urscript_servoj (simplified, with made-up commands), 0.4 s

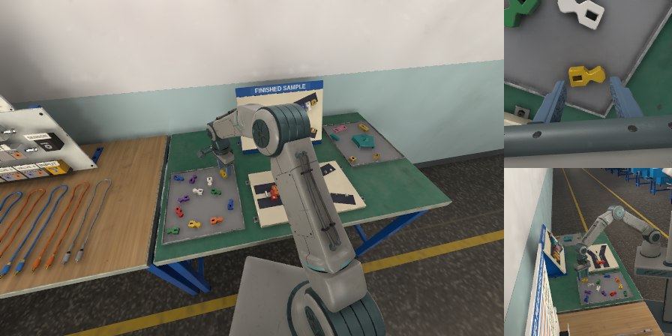R joints -33 48 14 81 -12 53 -92, 510 403 33, -1 1 -100, 62 79 0, 53. Torso joints 510. Base. Head 12 49. Camera 1 167 668, 65 14 -75, 21 -98 0
servoj([-0.5739, 0.8339, 0.2454, 1.4099, -0.2165, 0.9234, -1.6063])
rq_move(131)
set_torso([0.510])
set_base([0.000, 0.000, 0.0000])
set_head([0.2088, 0.8498])

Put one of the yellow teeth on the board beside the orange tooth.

servoj([-0.5746, 0.8466, 0.2437, 1.4122, -0.2200, 0.9079, -1.6045])
set_base([0.000, 0.000, 0.0005])
